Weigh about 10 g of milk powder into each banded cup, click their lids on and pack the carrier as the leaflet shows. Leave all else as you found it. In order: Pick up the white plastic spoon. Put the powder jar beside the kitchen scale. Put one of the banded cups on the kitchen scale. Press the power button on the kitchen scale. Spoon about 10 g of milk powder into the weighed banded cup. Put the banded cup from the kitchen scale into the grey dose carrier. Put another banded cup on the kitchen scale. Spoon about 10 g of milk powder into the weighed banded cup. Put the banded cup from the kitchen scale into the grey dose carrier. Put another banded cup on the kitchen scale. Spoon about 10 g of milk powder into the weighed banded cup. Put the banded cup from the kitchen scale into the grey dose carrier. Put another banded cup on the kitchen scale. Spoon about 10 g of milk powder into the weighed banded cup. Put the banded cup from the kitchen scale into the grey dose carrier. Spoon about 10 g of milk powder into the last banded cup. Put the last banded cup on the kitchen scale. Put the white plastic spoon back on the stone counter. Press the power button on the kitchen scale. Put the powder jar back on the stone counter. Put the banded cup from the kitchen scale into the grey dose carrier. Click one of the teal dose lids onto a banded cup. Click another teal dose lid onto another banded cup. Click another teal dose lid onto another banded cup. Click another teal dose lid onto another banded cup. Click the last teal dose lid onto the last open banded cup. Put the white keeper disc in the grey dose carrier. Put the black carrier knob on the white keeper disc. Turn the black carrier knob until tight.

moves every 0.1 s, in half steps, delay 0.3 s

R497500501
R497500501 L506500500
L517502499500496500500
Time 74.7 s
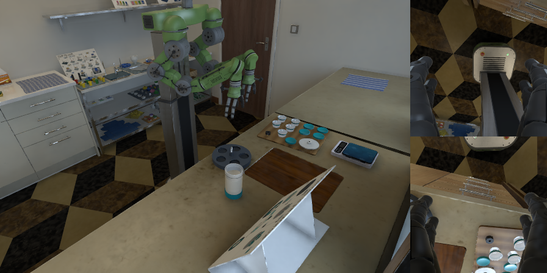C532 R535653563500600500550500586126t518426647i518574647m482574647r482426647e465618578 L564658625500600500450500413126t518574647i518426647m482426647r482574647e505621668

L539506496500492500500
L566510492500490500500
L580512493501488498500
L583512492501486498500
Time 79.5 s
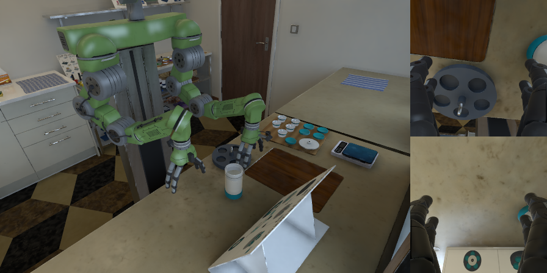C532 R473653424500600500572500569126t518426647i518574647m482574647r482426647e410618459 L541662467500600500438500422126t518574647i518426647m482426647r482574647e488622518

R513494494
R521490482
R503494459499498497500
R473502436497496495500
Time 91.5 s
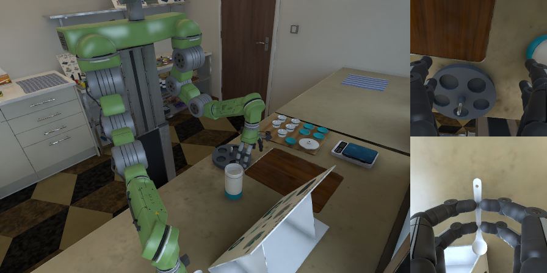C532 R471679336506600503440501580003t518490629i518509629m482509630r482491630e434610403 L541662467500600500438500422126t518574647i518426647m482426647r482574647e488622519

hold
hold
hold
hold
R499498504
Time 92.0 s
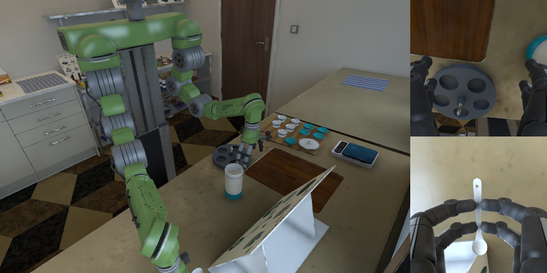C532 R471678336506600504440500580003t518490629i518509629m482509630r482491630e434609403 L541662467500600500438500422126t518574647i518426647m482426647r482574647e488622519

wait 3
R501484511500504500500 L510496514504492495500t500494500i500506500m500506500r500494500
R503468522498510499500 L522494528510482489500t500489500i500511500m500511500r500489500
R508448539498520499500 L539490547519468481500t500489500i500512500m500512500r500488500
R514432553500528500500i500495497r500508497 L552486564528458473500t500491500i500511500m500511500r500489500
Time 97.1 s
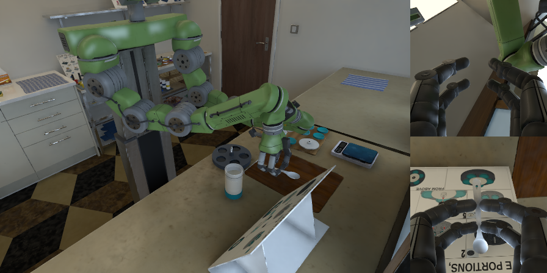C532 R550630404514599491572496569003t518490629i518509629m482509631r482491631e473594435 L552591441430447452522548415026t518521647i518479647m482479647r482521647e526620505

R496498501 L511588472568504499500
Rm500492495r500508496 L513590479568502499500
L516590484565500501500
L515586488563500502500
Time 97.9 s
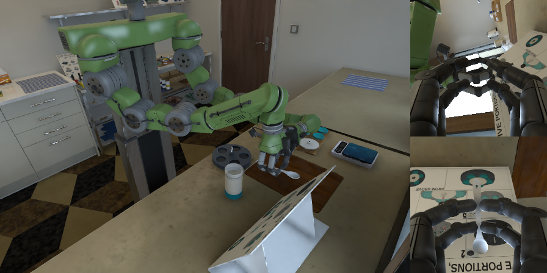C532 R550630404514599491572496569003t518490629i518509629m482509631r482491631e473594435 L558627431427499431516597481026t518521647i518479647m482479647r482521647e533617505

L461500466
L451500458
L456500462
L469498473
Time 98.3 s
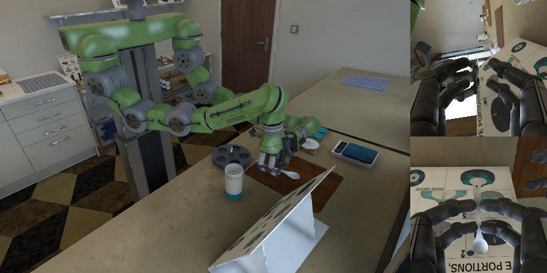C532 R550630404514599491572496569003t518490629i518509629m482509631r482491631e473594435 L553631425427504431517598488026t518521647i518479647m482479647r482521647e531618503

L483498488500500500500
L492500497
hold
hold
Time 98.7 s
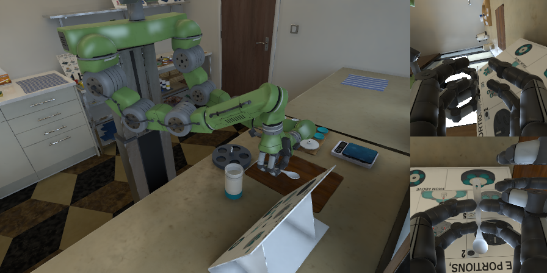C532 R550630404514599491572496569003t518490629i518509629m482509631r482491631e473594435 L548631420427504431517598488026t518521647i518479647m482479647r482521647e526620501

hold
hold
R494498498 L494496500
R492498497 L492496499
L494496500
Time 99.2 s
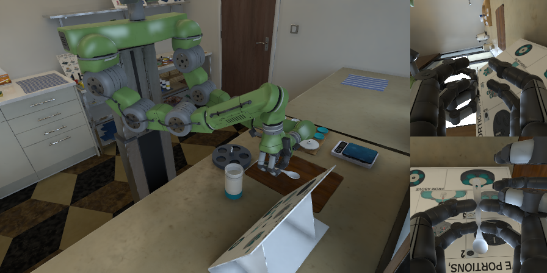C532 R550630404514599491572496569003t518490629i518509629m482509631r482491631e473594435 L548631420427504431517598488026t518521647i518479647m482479647r482521647e526620501

hold
hold
L487500494501498498500
L477502486499496497500
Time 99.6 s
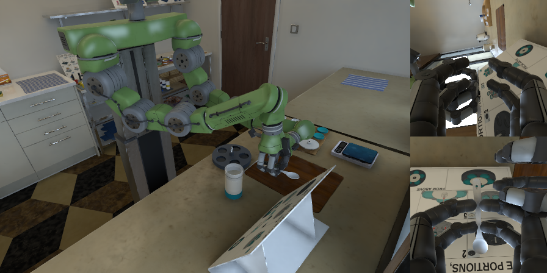C532 R550630403514599491572496569003t518490629i518509629m482509631r482491631e473595435 L547631420427504431517598488026t518521647i518479647m482479647r482521647e526620501

L470502482e482504496
R494498500e503498499 L472498482498498499500e485498495
Re505504497 L476498484
L482502485
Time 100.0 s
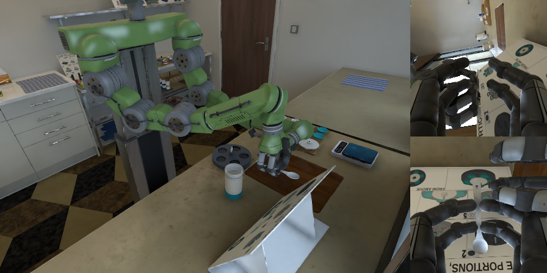C532 R550630403514599491572496569003t518490629i518509629m482509631r482491631e473594435 L545631418428504430518598488026t518521647i518479647m482479647r482521647e523621501

hold
L494498498
hold
R496498501i500495497m500493497 Lt500495500i500505500m500505500r500495500
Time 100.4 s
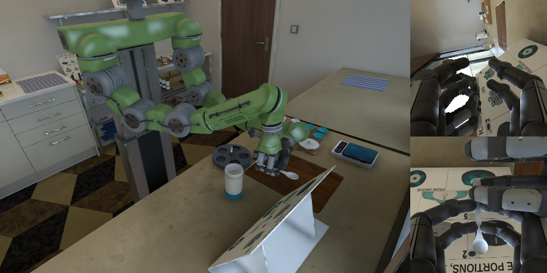C532 R550630403514599491572496569003t518490629i518509629m482509631r482491631e473595435 L541631414429504430518598487026t518521647i518479647m482479647r482521647e521622501

hold
Lt500495500i500505500m500505500r500495500
Lt500495500i500506500m500506500r500494500
Lt500495500i500505500m500505500r500495500
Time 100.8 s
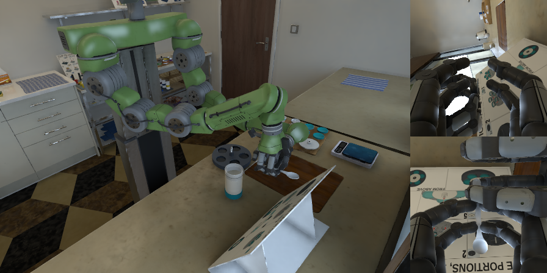C532 R550630403514599491572496569003t518490629i518509629m482509631r482491631e473595435 L541631414429504430518598487019t518517647i518482647m482482647r482518647e520622501

Lt500495500i500506500m500506500r500494500
Lt500495500i500506500m500506500r500494500
Lt500495500i500506500m500506500r500494500
Lt500495500i500506500m500506500r500494500
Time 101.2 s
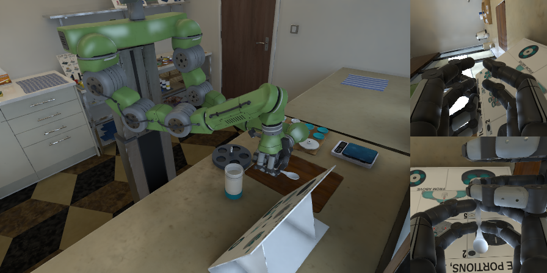C532 R550630403514599491572496569003t518490629i518509629m482509631r482491631e473595435 L541631414429504430518598487008t518511647i518488647m482488647r482512647e520622501

Lt500498499i500504498m500504498r500496498
Lt500491495i500514492m500515492r500485492
Lt500489493i500518489m500519489r500482489
Lt500496498i500507497m500508496r500492496
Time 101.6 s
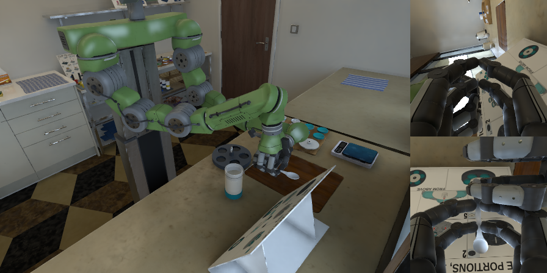C532 R550630403514599491572496569003t518490629i518509629m482509631r482491631e473595435 L541631414429504430518598487000t518507647i518493647m482492648r482507647e520622501

Lt500500499i500501499m500504498r500497498
hold
Lt500499499
Ri500496498m500494497r500506497
Rt500501499i500499499m500498499r500502499 Lr500496499
Rt500499500i500501500m500501500r500499500
Rt500498500r500499500
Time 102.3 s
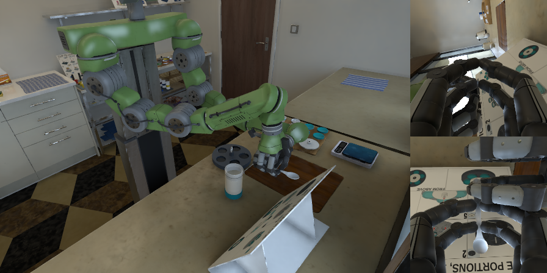C532 R550630403514599491572496569003t518490629i518509629m482509631r482491631e473595435 L541631414429504430518598487000t518507645i518494645m482492646r482507646e520622501

Rt500497500i500502500m500502500r500498500
Rt500497500i500503500m500502500r500498500 Lt500498500i500503499
Rt500494500i500506500m500507499r500493499
Rt500495501i500506501
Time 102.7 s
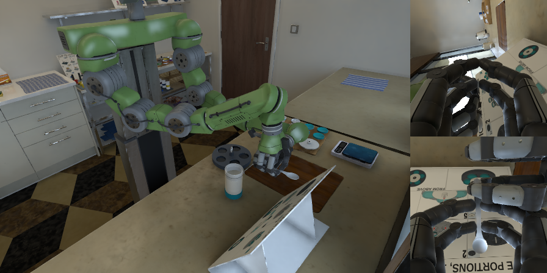C532 R550630403514599491572496569007t518488629i518511629m482511632r482489631e473595435 L541631414429504430518598487000t518507645i518494645m482493646r482507646e520622501

Ri500505501
Ri500503501
Rt500499501
hold
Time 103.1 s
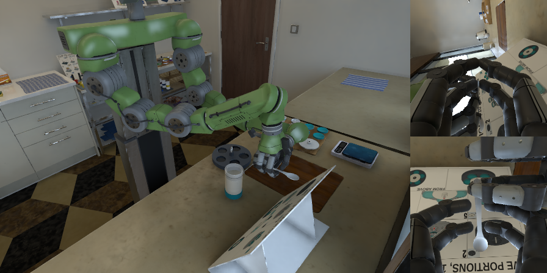C532 R550630403514599491572496569017t518483630i518516630m482517631r482483631e473595435 L541631414429504430518598487000t518507646i518494646m482493646r482507646e520622501

R496496501
R493482502
R489462501
R478438497
R468424489
R466436487
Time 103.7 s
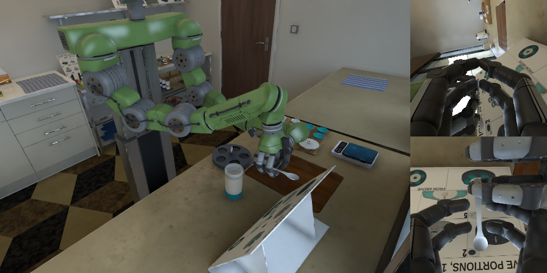C532 R549626403514599491572496569020t518482631i518517630m482518631r482482631e473593435 L541631414429504430518598487000t518507646i518494646m482493646r482507646e520622501

R471458486
R482480490
hold
hold
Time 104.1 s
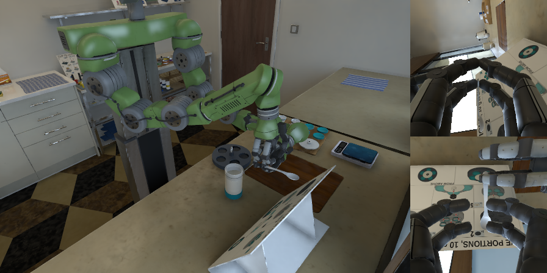C532 R544614401514599491572496569020t518482631i518518630m482518631r482482631e470586434 L540631414429504430518598487000t518507646i518494646m482493646r482507646e520622501

hold
hold
hold
hold
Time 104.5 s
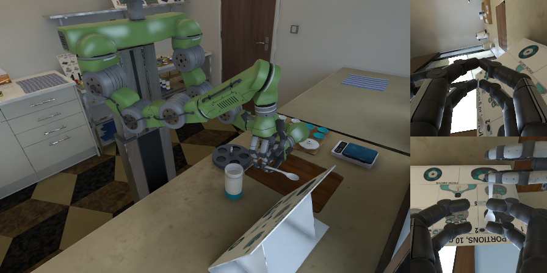C532 R543613400514599491572496569020t518482631i518518630m482518631r482482631e470585433 L541631414429504430518598488000t518507646i518494646m482493646r482507646e520622501

R495498503
hold
hold
hold
R496490501
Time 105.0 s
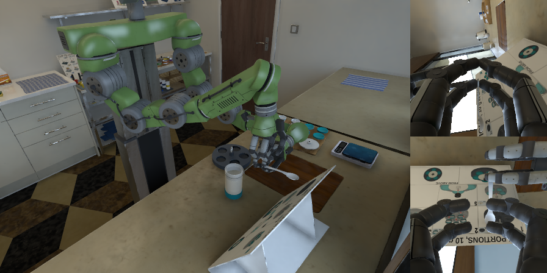C532 R543613401514599491572496569020t518482631i518518630m482518631r482482631e470585434 L541631414429504430518598488000t518507646i518494646m482493646r482507646e520622501

R496484501e501478498 Le503500497
R496480501e501472498 Le503502497
R496482501
hold
hold
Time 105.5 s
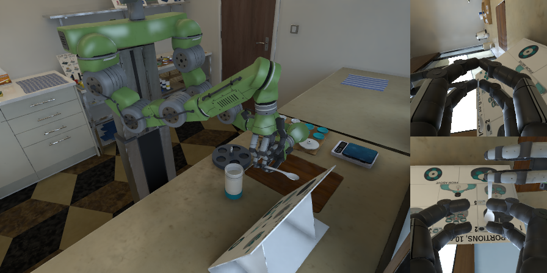C532 R543611401514599491572496569020t518482631i518518630m482518631r482482631e470582434 L541631414429504430518598488000t518507646i518494646m482493646r482507646e520622501

hold
hold
Ri500501501
Rt500494506i500507507m500506506r500493506
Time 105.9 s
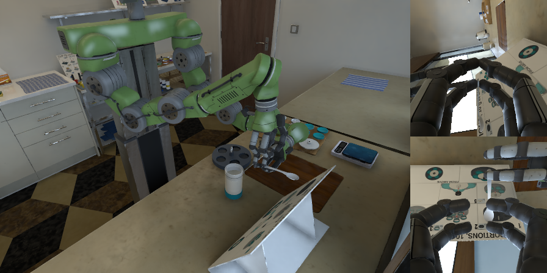C532 R543609401514599491572496569020t518482631i518518630m482518631r482482631e470581434 L541631414429504430518598487000t518507646i518494646m482493646r482507646e520622501

Rt500481514i500524516m500523516r500476516
Rt500461517i500543517m500543517r500457517
Rt500454510i500547509m500548509r500453509
Rt500468503i500533501r500467501
Rt500481497i500516497m500517497
Rr500494499
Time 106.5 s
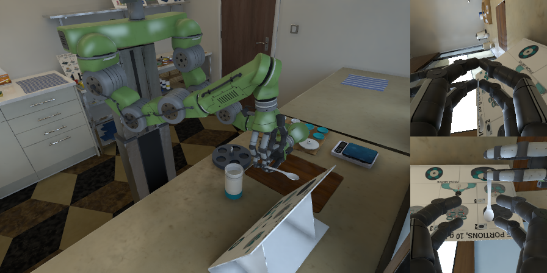C532 R543609401514599491572496569080t518453648i518549649m482549648r482451648e470581434 L541631414429504430518598487000t518507646i518494646m482493646r482507646e520622501

Rr500498499
Ri500501500 L499498502
Ri500501500 L508498513500496500500
Rt500505500i500497500m500496500r500502500 L523500527501492498500
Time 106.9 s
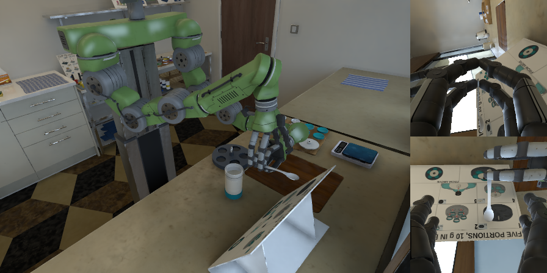C532 R543609401514599491572496569126t518427647i518573647m482574647r482426647e470581434 L541631414429504430518598487000t518507646i518494646m482493646r482507646e520622501

R490508511502498501500t500510500i500490500m500491500r500508500 L545500549501486498500
R482520523501494503500t500513500i500488500m500487500r500512500 L565500566501482498500
R469540542502490507500t500510500i500489500m500488500r500511500 L578504570501480498500
R458556558504486508500t500507500i500489500m500488500r500511500 L583510566500480500500
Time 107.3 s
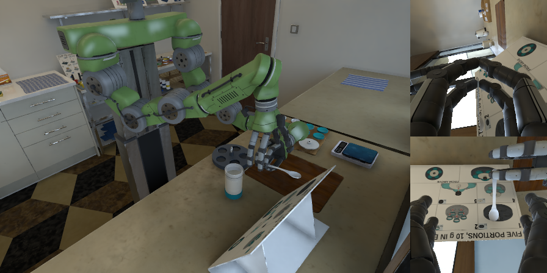C532 R543609401514599492572496569126t518429646i518572647m482572647r482428647e470582434 L545632418432505427519598489000t518507646i518494646m482493646r482507646e521623505

R453566566503484509500t500505500i500490500m500490500r500511500 L588516552500478500500
R452568568503484509500t500505500i500496500m500495500r500504500 L587520537498480499500e550470515
R450570568505484510500t500506500i500496500m500497500r500504500 L566518522497484501500
R451570566505484510500t500497500i500496500m500496500r500503500 L542512512499490502500
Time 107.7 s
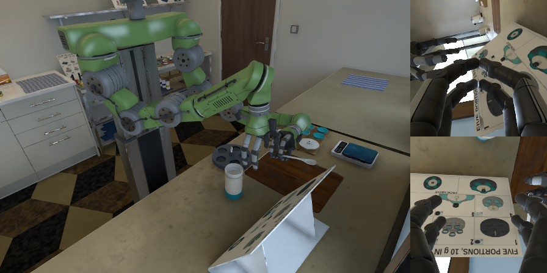C532 R536619411510599494566497575099t518442647i518557647m482556647r482442647e463591440 L563633432444505417521597492000t518507646i518494646m482493646r482507646e527622512

R453568566505484510500t500501501i500489500m500489500r500511500 L518508504502494501500
R454562563505486510500t500501500i500499500m500499500r500502500
R463548549504488508500t500504500i500498500m500499500r500502500 L496498499
R477530530503492505500t500503500i500504500m500505500r500496500
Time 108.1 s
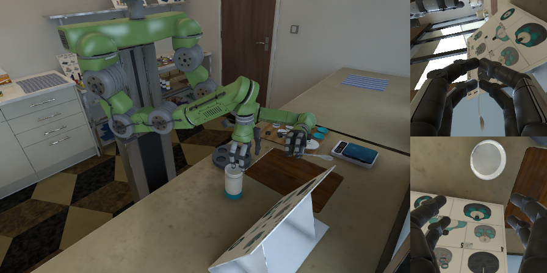C532 R526634426504600498557499582091t518444647i518551647m482551647r482448647e453601448 L577637437452503412520598492000t518507646i518494646m482493646r482507646e534618513

R489514515t500502500
hold
hold
L496498501
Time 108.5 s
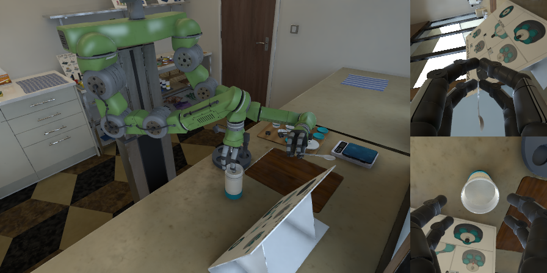C532 R520643435500600500551500586085t518448647i518549647m482549647r482451647e449606451 L577637437453504412521598493000t518507646i518494646m482493646r482507646e534618513

hold
hold
hold
hold
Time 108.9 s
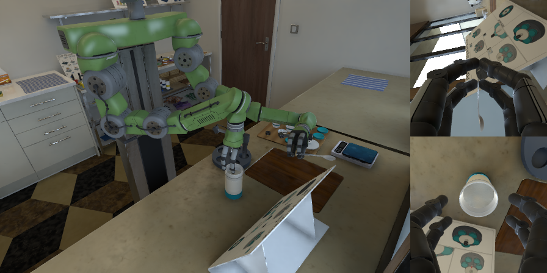C532 R520644435500600500551500586086t518449647i518550647m482551647r482449647e449606451 L577637437453504412521598493000t518507646i518494646m482493646r482507646e534618513

R498514499500492500500 Le503510499
R498530499501484498500e500518500
R497544501501482498500e492520499
R497548501501482498500e496526501 L497494501499500497500e503496499
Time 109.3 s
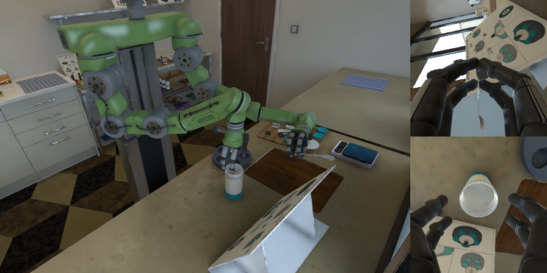C532 R520644435500600500550500587086t518449647i518550647m482551647r482449647e449607451 L577637437453504412521598493000t518507646i518494646m482493646r482507646e534619513

R496544501 L496498501
R496532499500496500500
R498516499
hold
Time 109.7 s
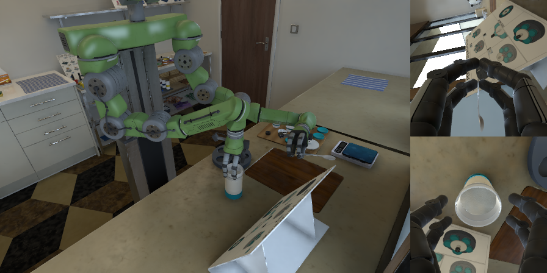C532 R520654435500600501538500592086t518449647i518550647m482551647r482449647e447612452 L577637437453504412521597493000t518507646i518494646m482493646r482507646e533620513

R496498501
Rt500504500i500498500m500497500r500502500
Rt500510500i500492500m500492500r500508500
Rt500512500i500489500m500488500r500511500
